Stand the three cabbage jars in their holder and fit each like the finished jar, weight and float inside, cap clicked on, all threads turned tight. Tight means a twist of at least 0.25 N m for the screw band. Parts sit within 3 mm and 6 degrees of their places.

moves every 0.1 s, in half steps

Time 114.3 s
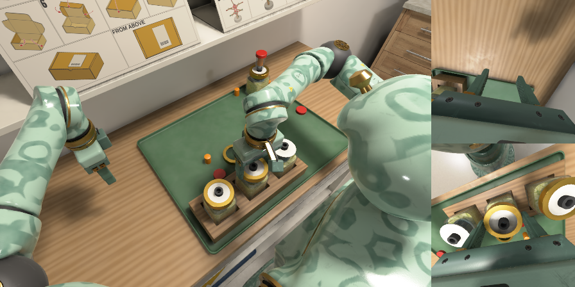C552 R520633329500600500413500451076e570585381 L426621322500600500441500580060e438571252

R502500501501602498500
R500500500499604497500
R502500501498602499500
R502500501500602500500
R502500501500604500500
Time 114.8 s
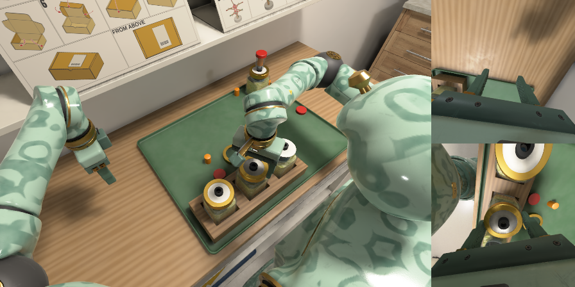C552 R520633329500600500410500544076e569593381 L426621322500600500441500580060e438571252

R500500500501596498513
R500500500500560500500
R503500499500522500500
R503500499
R501500498500492500500
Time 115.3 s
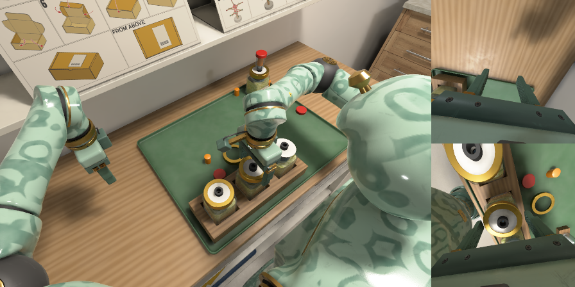C552 R520633329500600500449500586089e568596381 L427621323500600500441500580060e438571252

R501500498500454500500
R501498498500416500500
R500498500500400500500e506478502
R500498500500396500500
R500500500499394502500
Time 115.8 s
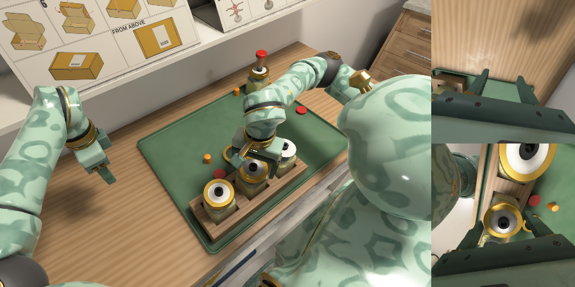C552 R520633329501600500405501531089e569591381 L427621323500600500441500580060e438571252

R503500499499396502500
R503498499500396500500
R500498500502396501500
R500498500499396502500
R503498499500396500500
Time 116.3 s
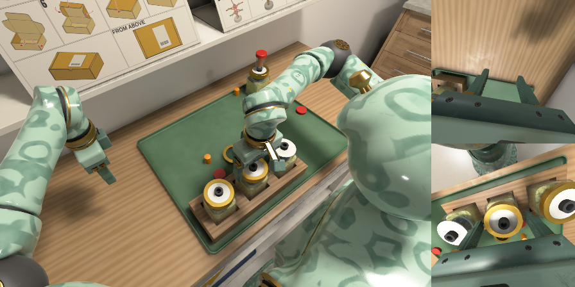C552 R520633329500600500422500438089e571584381 L426621322500600500441500580060e438571252

R503498499500396500500
R501500498500396500500
R500500500500398500500
R500498500499396502500
R501498498499396502500e504490499
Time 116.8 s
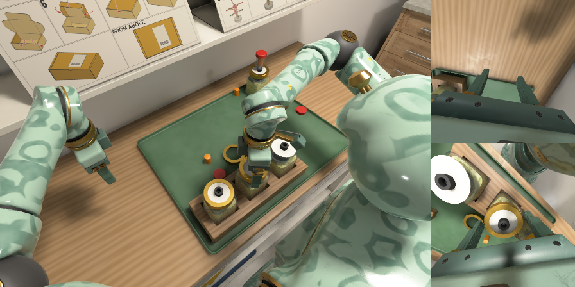C552 R520633329500600500509500400089e572577380 L426621323500600500441500580060e438571252

R501498498500396500500
R500500500500398500500
R500500500500404500500
R501498498500440500500
hold
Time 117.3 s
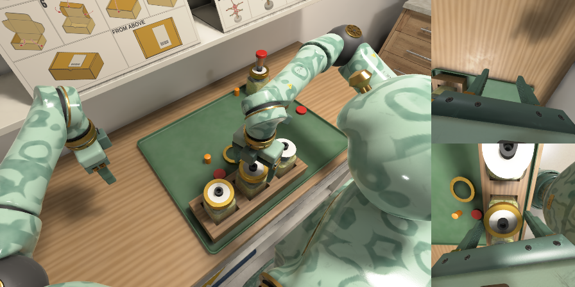C552 R520633329500600500580500440089e572574379 L427621323500600500441500580060e438571252

hold
R502500501500500500500
hold
hold
R501500498500458500500
